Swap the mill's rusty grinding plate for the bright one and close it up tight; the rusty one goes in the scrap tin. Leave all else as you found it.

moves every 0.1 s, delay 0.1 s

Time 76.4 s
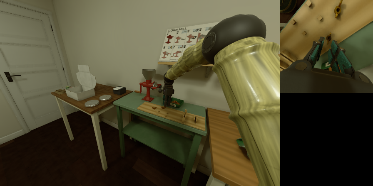C521 R554589432500600500494500600024e555488320

R486510501500498501500
R487513501500498500500e499505505
R493511501500498500500e501504505
R497507500
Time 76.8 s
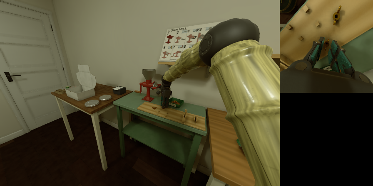C521 R550594432500600500491500600023e554490322

R498504500500500500476
hold
hold
hold
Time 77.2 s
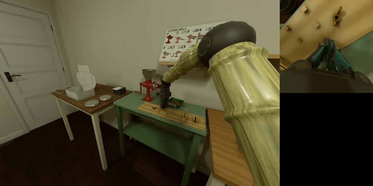C521 R549595432500600500490500600003e554490322

hold
hold
R500495500500500501500
R500490500500500502500
R501483500502500506500
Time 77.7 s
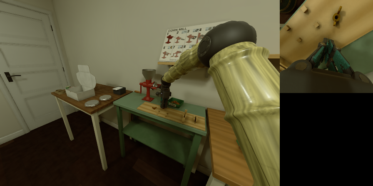C521 R549594432499600500491500600003e555489322

R501479501504501511500
R503478503505502518500
R506479505506502523500
R509481508507502525500
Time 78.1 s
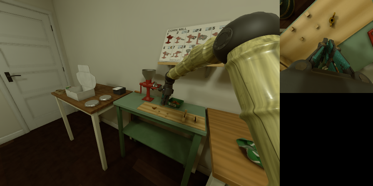C521 R550585433479598506493493599003e573487317

R511482510508502525500
R513482514508503525500
R515483518507504525500
R517484523507504526500
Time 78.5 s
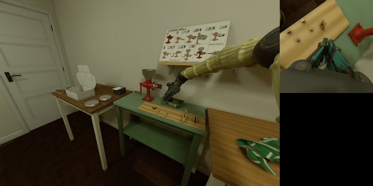C521 R555578439446583517502481598003e600494315

R518484528508505526500
R519484534508506525500
R518485538508507525500
R516487541509508525500
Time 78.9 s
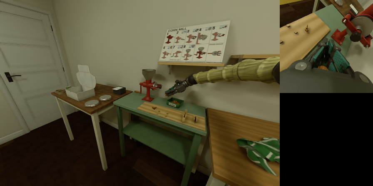C521 R562571452422556529517475595003e618512320

R513488543510508524500
R508489542510509523500
R501492538510509523500
R494494531509508520500
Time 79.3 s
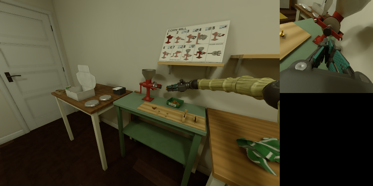C521 R566566470413522544537472589003e625533328

R491497523507507515500
R490498515505505509500
R491498508502502505500
R494499503
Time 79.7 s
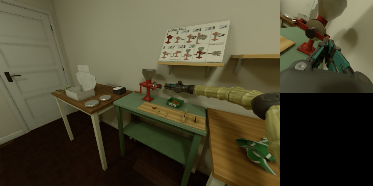C521 R563564479414501552549473583003e625542331

hold
hold
hold
hold
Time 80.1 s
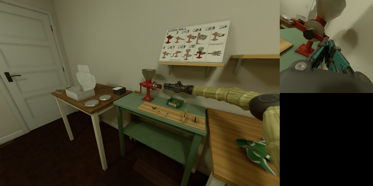C521 R562564479414500552550474583003e625542332

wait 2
R497499500501501500500
R494498501
R493498502501501500500
R494499503
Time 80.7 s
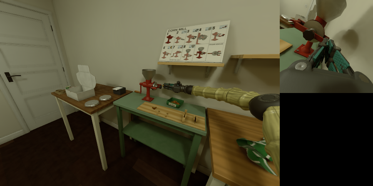C521 R560564480415500552551473582003e625542332

R497498501
R498497500
R498498499
R498499498
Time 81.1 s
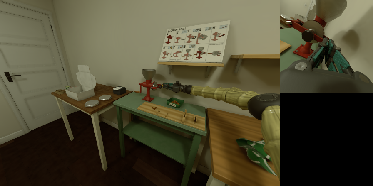C521 R559564480415500553551472582003e624542332

R498501498
R499502499
R499502500
R500501502
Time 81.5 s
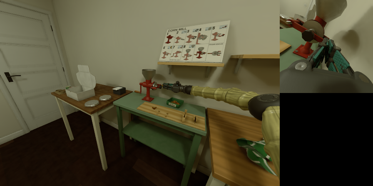C521 R559564480415499553551472581003e625543332

R500500502
R500498501
R499498500
R499497499
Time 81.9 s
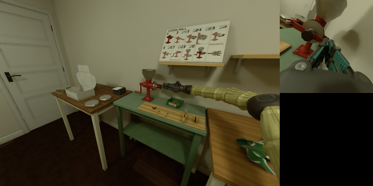C521 R559564480415499553551472582003e624543333

R498499499
R498500500
R496500501
R494500503
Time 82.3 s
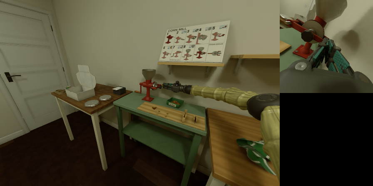C521 R558564481415499553551472582003e624543333

R494500503
R495500502497500502500
R496500501483500511500
R496500501468499520500
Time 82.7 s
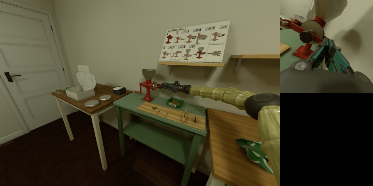C521 R557564482415500553552485584003e622542334

R497500501461499525500
R496500501462500525500
R496500501476500516500
hold
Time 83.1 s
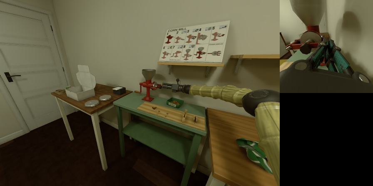C521 R557564482415500553548542577003e619539335

R496500500
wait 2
R497500500
R498500499500500500510
hold
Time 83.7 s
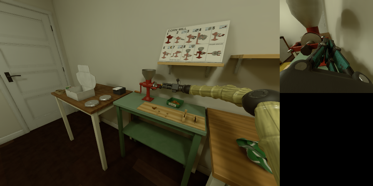C521 R557564482415500553547543577004e619539334

hold
R500500500
R500500499
R506499496
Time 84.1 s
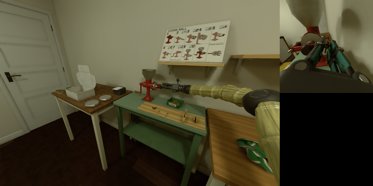C521 R557564481415500553547544577016e619538334

R510497492502500499500
R505491488512503492500e518494485
R496483487523506484484e522491480
R491479487524506483500
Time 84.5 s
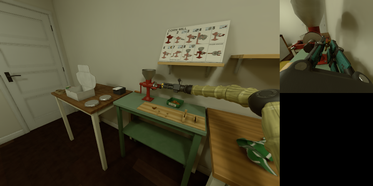C521 R559562478417500555553529580016e626536328

R490481490520504486500
R489490497511502491500
R489497505
R496498511501500500500
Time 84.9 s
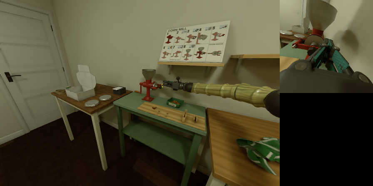C521 R555555475420500560560500580000e628534326

R505498515
R513500520
R514503524
R510510518
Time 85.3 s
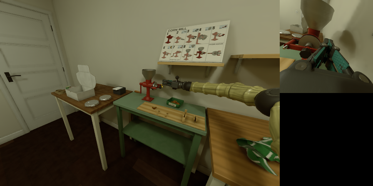C521 R558555483419499559559500581000e622537332

R505517509
R502523502
R501529501
R500533500
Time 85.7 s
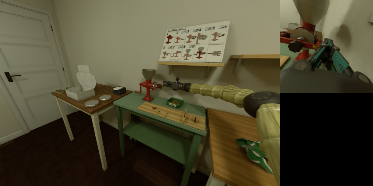C521 R560563486420499559559500580000e621543335

R498529498
R494518492
R490506486
R486500479
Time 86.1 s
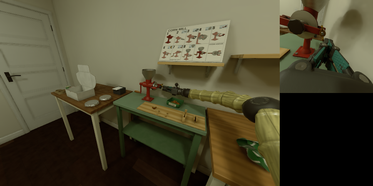C521 R559573484420499560560500580000e625547333

R484496475
R487488481
R494482491
R498476498
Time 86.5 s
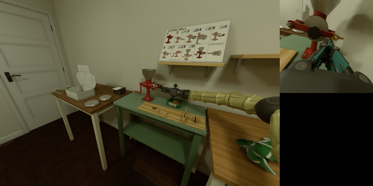C521 R554570476420499560560500580000e630542328

R499472499
R499468499
R500471501
R504481508
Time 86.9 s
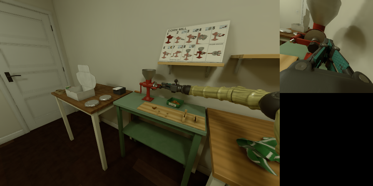C521 R553558476420499560560500580000e628535327

R508493514
R513500521
R515505524
R511511518
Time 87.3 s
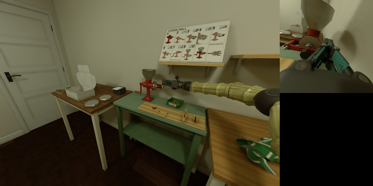C521 R558555483419499559559500581000e622537332

R505517509
R502523503
R500529501
R499534500
